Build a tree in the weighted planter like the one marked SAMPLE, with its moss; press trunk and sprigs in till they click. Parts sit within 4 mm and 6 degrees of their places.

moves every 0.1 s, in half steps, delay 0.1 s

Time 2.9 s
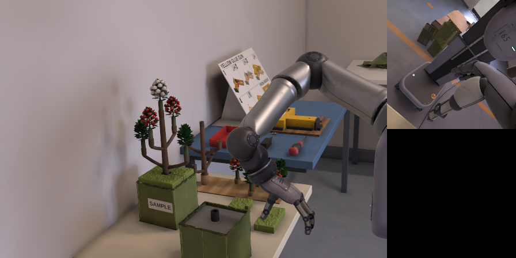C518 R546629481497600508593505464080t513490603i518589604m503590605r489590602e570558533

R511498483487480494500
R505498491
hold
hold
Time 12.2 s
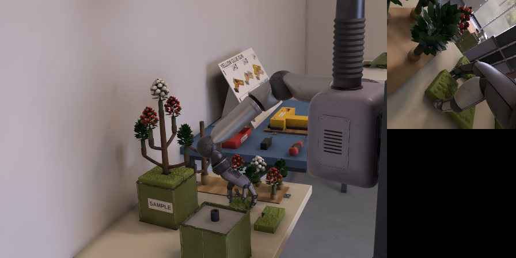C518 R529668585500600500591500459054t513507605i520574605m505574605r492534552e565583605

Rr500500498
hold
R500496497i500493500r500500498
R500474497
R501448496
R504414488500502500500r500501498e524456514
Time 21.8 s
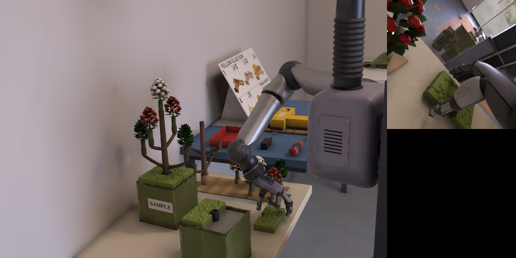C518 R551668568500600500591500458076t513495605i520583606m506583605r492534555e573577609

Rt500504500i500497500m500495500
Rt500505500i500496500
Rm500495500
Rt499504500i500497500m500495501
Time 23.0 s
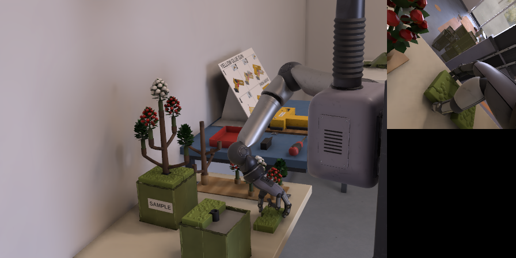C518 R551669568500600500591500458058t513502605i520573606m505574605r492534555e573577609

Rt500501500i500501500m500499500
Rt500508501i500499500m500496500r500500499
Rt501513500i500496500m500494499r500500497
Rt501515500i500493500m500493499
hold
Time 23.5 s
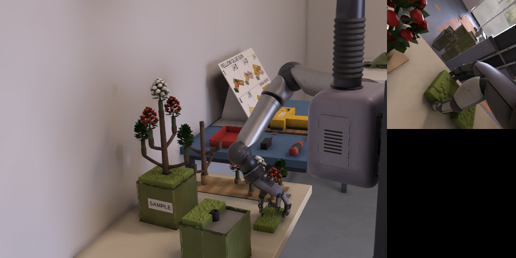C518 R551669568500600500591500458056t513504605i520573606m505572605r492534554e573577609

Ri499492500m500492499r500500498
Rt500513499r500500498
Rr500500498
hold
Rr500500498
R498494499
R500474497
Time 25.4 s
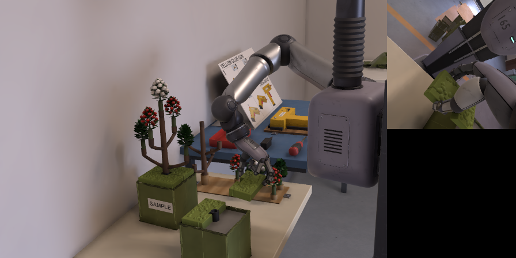C518 R532627538487599507587515453054t512504605i520571606m506572605r492536547e561554594

R434476384503504510500
R444494391503504510500e434504416
R454510407504502508500
R469524437502502507500
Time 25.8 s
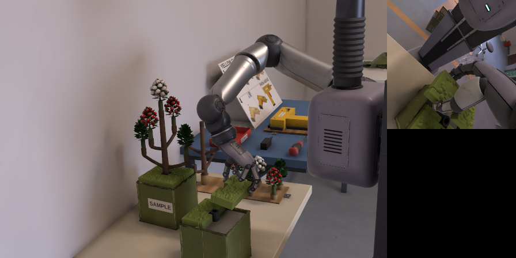C518 R521625520483598510585520451054t512504605i520571606m506572605r492536547e549553580

R481532462
R492524484500502503500t502514499i500494499m499493499r500501500
hold
hold
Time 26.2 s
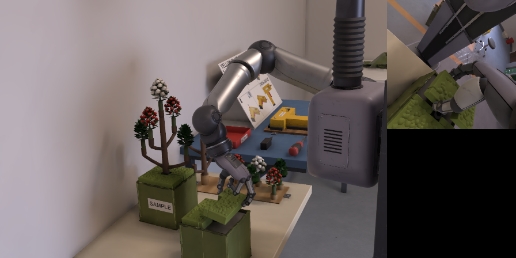C518 R519629515481598511584522451054t513504605i520572605m505572605r492536547e546555575

hold
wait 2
R500500500t499514500
R502502501
hold
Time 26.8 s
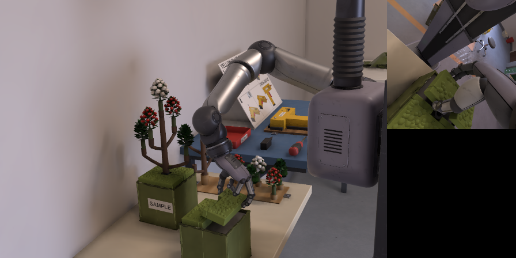C518 R519629515481598511584522451054t513504605i520572605m505572605r492537547e546555575

hold
hold
R502502501498498503500
R503504502496498505500
R503512502496498505500
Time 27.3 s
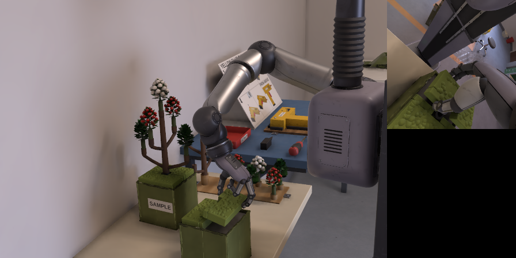C518 R519630515481598511584522451054t512504605i520572605m505572605r492537547e546555575

R503520500496498502500
R501526498
R501528498
R500524500
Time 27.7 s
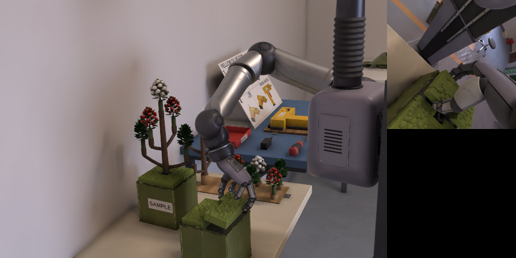C518 R519633516479597508585522451054t512504605i520572605m505572605r492537547e546557577

R500522500
R500514500
hold
hold
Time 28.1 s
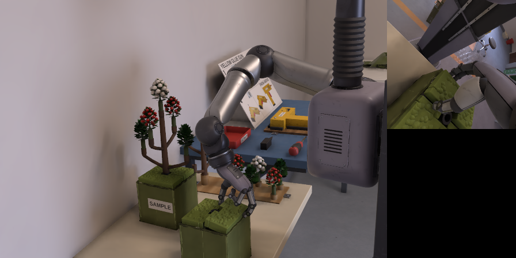C518 R519636516479597508585522451054t512504605i520571605m505571605r492537547e545559576

Rt500511500i500495501m500496500
Rt500504500i500498500m500499500
Rt500499500i500501500m500501500
Rt500498500i500502499m500502500
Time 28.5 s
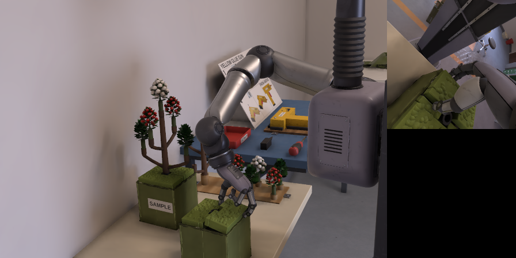C518 R519637516479598508585522451055t512503605i520571605m505571605r492537547e545559576

Rt500497500i500504500m500504500
Rt500497500i500505500m500505501
hold
Rm500506501
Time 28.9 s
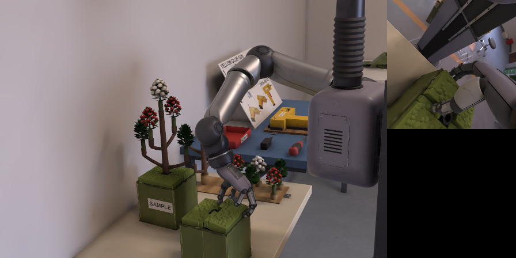C518 R519637516479598508585522451062t512499605i520576605m505572604r492537547e545559576

R501498498t500502500m500507501
R501488498m500508501
R501476498m500508501
R501474498i500502500r500499504
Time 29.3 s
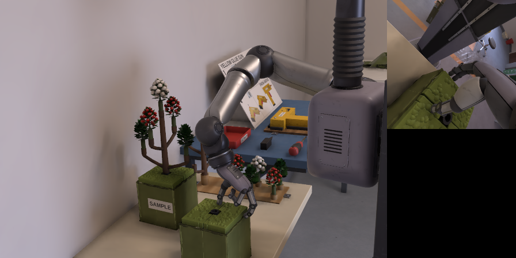C518 R519636516479597508585522451064t512501605i520577605m505578605r492537547e545558577

Rt500499500m501500500r500497505
Rt500499500m500499500r500498506
Rr500499505
Rm500499500r500500504
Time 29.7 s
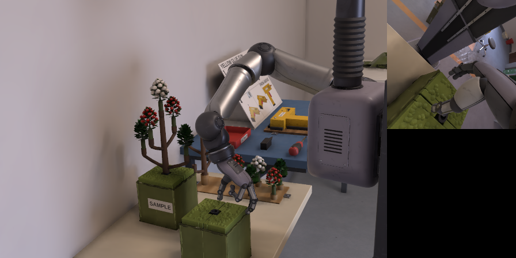C518 R520633516479597508585522451066t512500605i520579605m505580605r492534551e546557577

R500494500t500504500i500495500m500496500
R500470500500502500500t500511500i500487500m500488500
R499442502500508500500t500511500i500487500m500488500
R500408510498520499500t500511500i500493500m500489500
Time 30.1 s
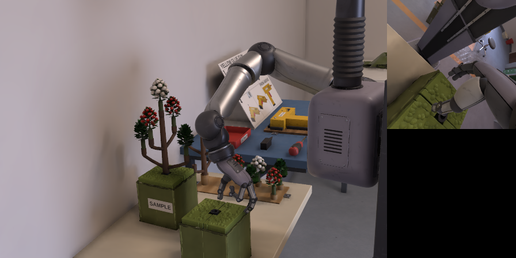C518 R519631516479597508584522451053t513506605i520571605m505572606r492534555e547555577

R503390522498534496500t500503500i500495500
R502382545497542495500t500503500e561454549
R500386567497546495500t500499500i500500501e569462558
R496398586497548495500t500504499i500498500m500497499
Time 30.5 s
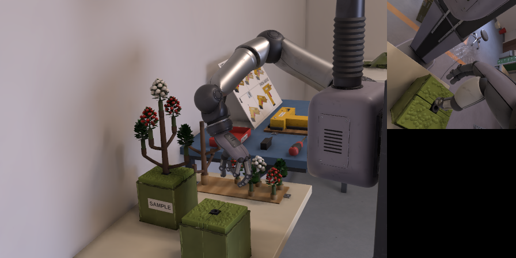C518 R519613521483598510574520435039t513512605i520564605m505564605r492534555e556547584

R491410601497548495500t500503500i500499500m500499500
R488424611497548495500t500505499i500496499m500498499
R485436618497546495500t500501500i500500499m500501500
R481446623495548496500i500501500
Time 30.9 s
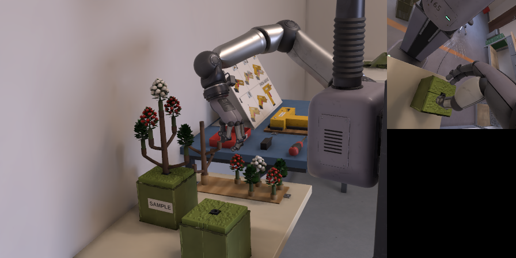C518 R518599536488599512556517419035t513515604i520563605m505563605r492534555e566544592

R478456628495548496500
R473464630495548496500
R471470630495546496500t500499500
R471476630494546498500
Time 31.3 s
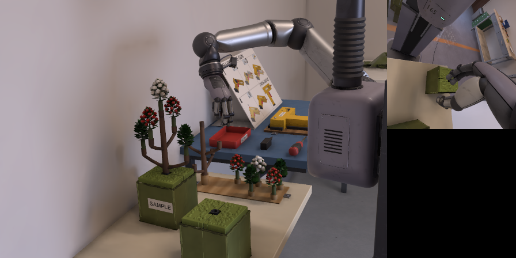C518 R514590560494599511528512405035t513516604i520564605m505563605r492534555e577545600

R469484632496546499500
R471492633496548499500
R471498633496548499500e499528517
R472508631496548499500
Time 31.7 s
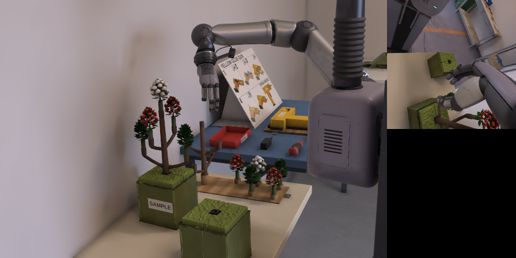C518 R509588583498600508501508400036t513515604i520564605m505564605r492534555e580548604

R474516632496548499500
R477526632496548499500
R479536629494546501500
R484550623496546502500
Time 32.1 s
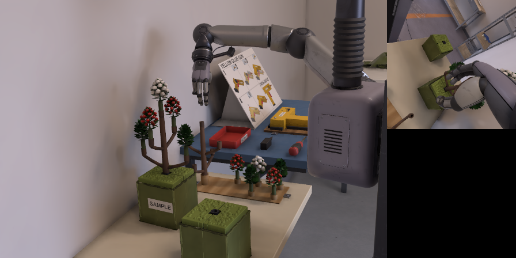C518 R505591606501600505472505404036t513515604i520564605m505564605r492534555e577554605

R487562615496546502500
R490574599496546502500
R493584579496542502500
R496586550498534503500
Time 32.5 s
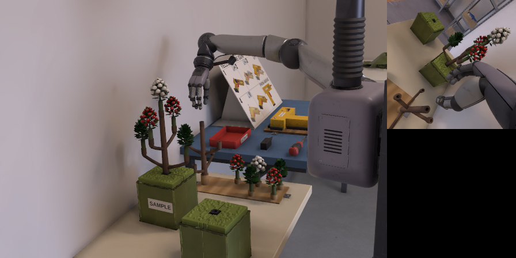C518 R502600624501600501450502413036t513515604i520564605m505564605r492534555e573561606

R499584527499524502500
R500580510502514501500
R500576500
R500572497
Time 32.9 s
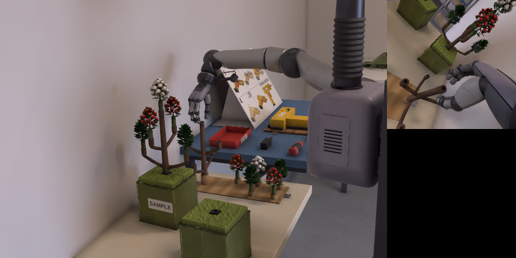C518 R502616631500600500436500423036t513515604i520564605m505564605r492534555e575569609

R500570497500500500500
R500564497
R500558497
R500536497
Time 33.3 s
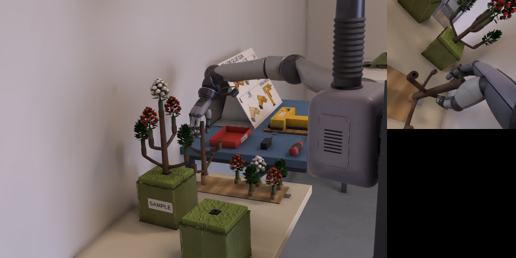C518 R502627631500600500436500423036t513515604i520564605m505564605r492534555e575573610

hold
hold
hold
hold
hold
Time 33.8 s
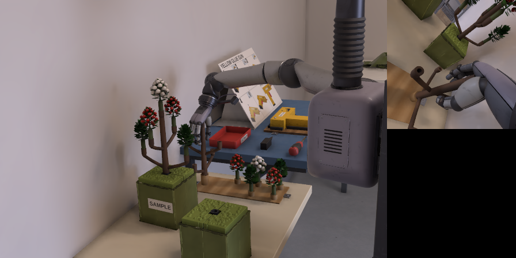C518 R502632631500600500436500423036t513515604i520564605m505564605r492534555e574575610

hold
R501496496
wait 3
Rt500504500i500496500m500496500
Rt500505500i500495500
Ri500495500m500496500
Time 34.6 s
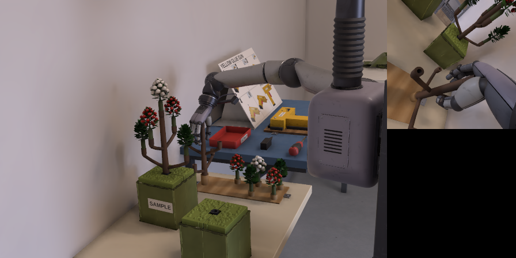C518 R502632631500600500436500423035t513515604i520564605m505563605r492534555e574575610

Rt500504500i500495500m500496500
Rt500503500i500495500m500496500
Rt500503500i500495500m500496500
Rt500503500i500495500m500496500
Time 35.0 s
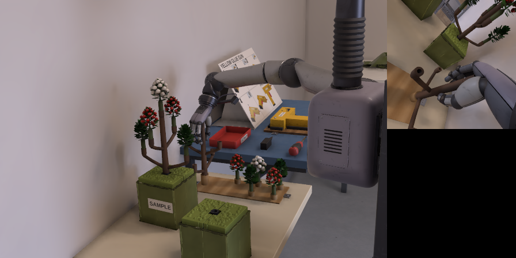C518 R502632631500600500436500423023t513521604i520556605m505557605r492534555e574575610

Rt500504500i500495500m500496500
Rt500504500i500495500m500496500
Rt500504500i500495500m500496500
Rt500504500i500495500m500496500
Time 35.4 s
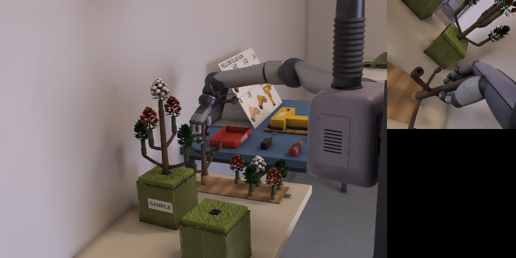C518 R502632631500600500436500423014t513525604i520551605m505552605r492534555e574575610

Rt500499500i500499500m500496500
Rm500495500
Rt500503499i499497499m501500500
Rt501510498i499494499m500499499r500500499
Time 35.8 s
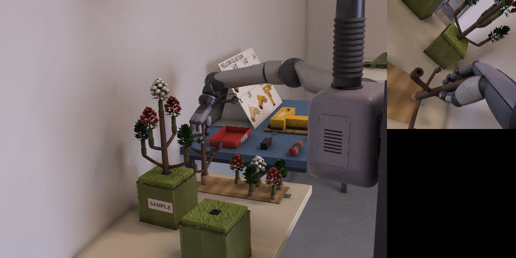C518 R502632630500600500436500423013t513524605i520549606m505549605r492534555e574575610

Rt501514496i499493498m500498498r500500497
Rt501512497
Ri498493497m500496498
Rr500500498
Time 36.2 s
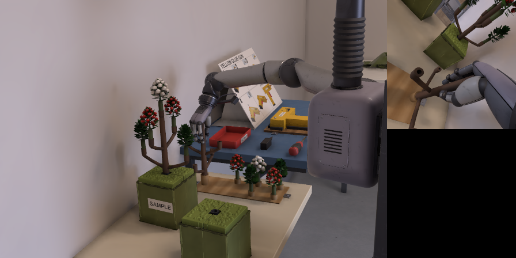C518 R502632630500600500436500423010t512526604i521548606m505549605r492534553e574575610

Rr500500498
Rt502511497r500500498
hold
R500494497r500500498
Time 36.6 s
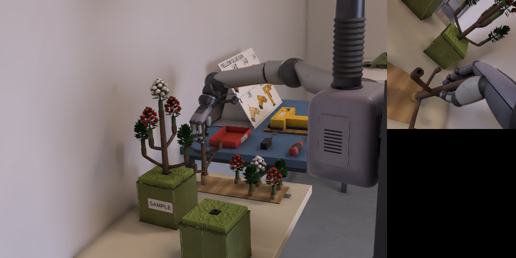C518 R502632630500600500436500423010t512526604i520548606m506549605r492534551e574575610

R500476497
R500454497
R501436496r500501498
R502428494e510474500
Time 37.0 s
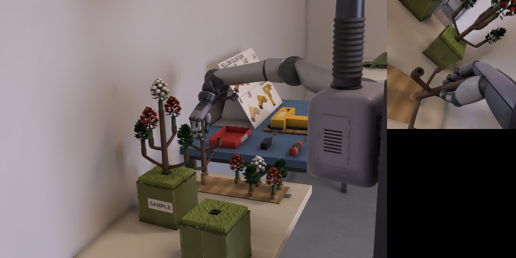C518 R502626631500600500436500423010t512526604i520548606m506549605r492534549e575572610

R505424484t502512496i499492497m499495498
R511424470500502500500t502514496r500501499
R520418447t502515495i498491497m499494497
R525416423500502500500
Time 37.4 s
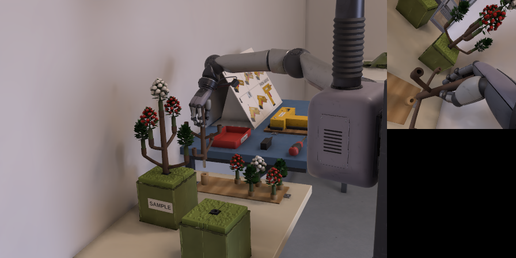C518 R503614627500600500436500424009t513527604i521548606m505549605r492536547e580565611

R532418402500502500500
R533424388500504500500m500495498
R535434379
R532440372
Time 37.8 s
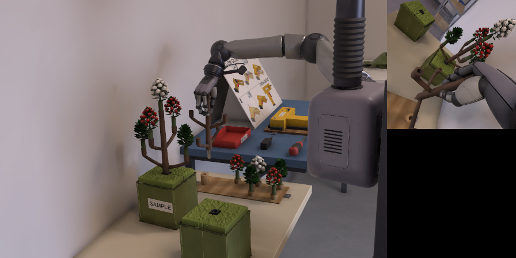C518 R508602612500600500434500425009t513527604i520549606m504549605r492536547e590557611

R531450368498502499500
R526458365e537468489
R522468364498502499500
R518474361500502500500
